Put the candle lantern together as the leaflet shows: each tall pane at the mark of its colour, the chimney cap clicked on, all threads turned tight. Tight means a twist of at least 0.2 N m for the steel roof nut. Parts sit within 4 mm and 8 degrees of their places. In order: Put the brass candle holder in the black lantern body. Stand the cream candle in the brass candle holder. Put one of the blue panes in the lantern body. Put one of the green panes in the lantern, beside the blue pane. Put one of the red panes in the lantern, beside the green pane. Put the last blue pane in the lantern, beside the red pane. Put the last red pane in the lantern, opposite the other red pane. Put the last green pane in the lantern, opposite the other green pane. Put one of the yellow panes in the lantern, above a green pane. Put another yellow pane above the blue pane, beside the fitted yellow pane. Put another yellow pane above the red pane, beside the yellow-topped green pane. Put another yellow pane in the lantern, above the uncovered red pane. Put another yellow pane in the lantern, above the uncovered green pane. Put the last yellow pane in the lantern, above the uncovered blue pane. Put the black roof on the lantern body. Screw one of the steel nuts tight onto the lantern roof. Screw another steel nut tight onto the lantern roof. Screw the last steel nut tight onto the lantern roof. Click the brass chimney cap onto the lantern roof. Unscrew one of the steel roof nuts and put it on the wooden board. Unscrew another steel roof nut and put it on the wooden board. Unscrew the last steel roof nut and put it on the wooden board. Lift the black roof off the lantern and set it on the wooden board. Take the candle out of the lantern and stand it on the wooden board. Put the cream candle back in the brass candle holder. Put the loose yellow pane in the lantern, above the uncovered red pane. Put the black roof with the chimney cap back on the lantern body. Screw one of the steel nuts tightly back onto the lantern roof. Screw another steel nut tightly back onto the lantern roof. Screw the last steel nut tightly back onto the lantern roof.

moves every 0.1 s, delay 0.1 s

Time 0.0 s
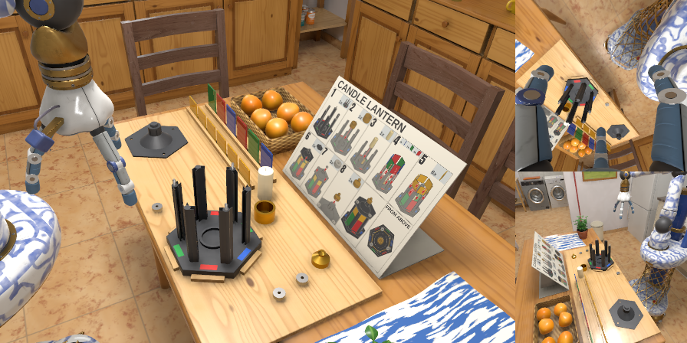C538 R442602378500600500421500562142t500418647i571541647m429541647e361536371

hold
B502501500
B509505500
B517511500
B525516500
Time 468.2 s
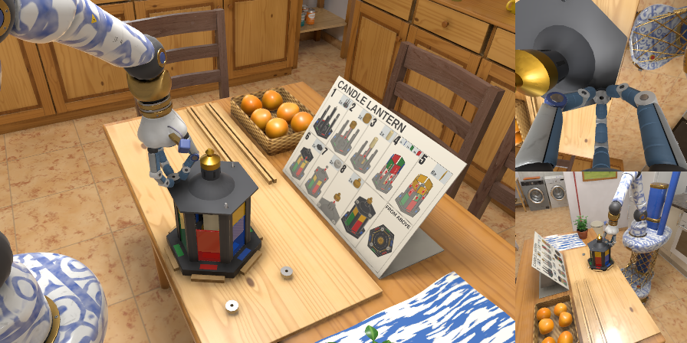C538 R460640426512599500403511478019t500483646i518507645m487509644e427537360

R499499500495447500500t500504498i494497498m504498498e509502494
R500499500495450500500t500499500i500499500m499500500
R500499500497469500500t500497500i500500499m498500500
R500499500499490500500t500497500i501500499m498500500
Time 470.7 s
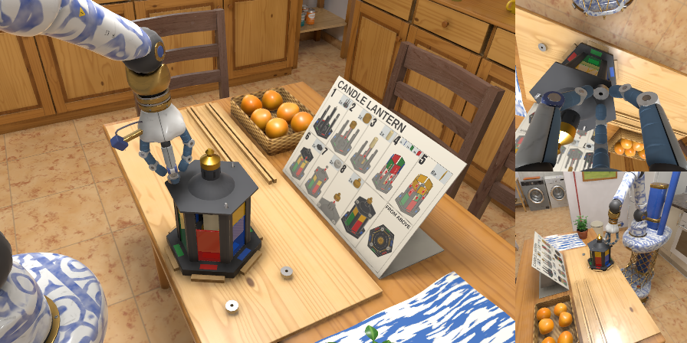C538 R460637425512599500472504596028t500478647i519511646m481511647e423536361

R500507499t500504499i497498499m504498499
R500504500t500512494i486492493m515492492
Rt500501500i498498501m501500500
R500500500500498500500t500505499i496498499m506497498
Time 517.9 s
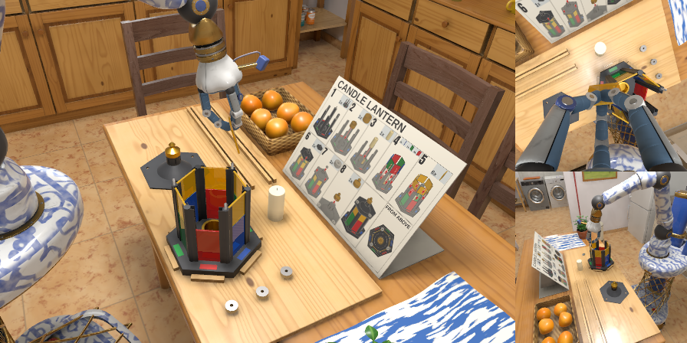C538 R490623451523597497456508411000t500494645i506502645m492506645e401540430

R508527537500489508500t500520486i473486478m525484480
R507533532500490508500t500521485i472486476m526483478
R506536530501490509500t500524483i469484472m528482475
R506539530501490508500t500525481i468483470m530481473
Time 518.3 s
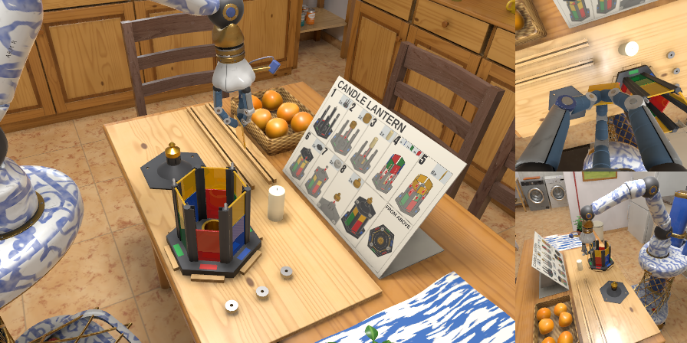C538 R492634468510599498470501405000t500494645i506502645m492506645e415549440

R506540529501491507500
R505543524501494505500t500525482
R504544517501497503500
R502539510
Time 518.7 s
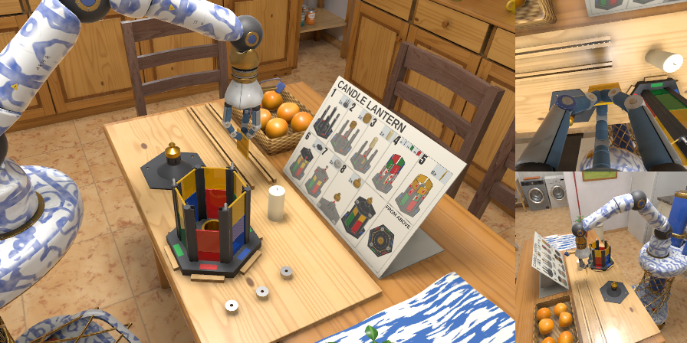C538 R494652481499600499483499402000t500494645i506502645m492506645e427562448

R501532504
R500523500
R500514499
R499506499t500523484i470485474m527482477
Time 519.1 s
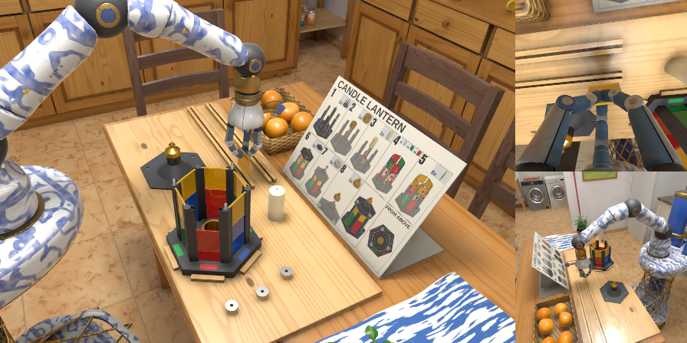C538 R495666484497600499484499401000t500494645i506502645m492506645e432569452

Rt500517489i476488482m521486484
R500500500
hold
hold
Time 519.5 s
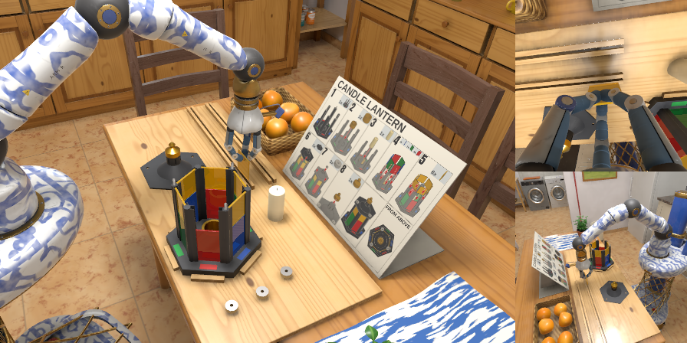C538 R495668484498600500484499401000t500494645i506502645m492506645e432569452

hold
R500500500501501499500
R501502500501502499500
R502504500501502498500
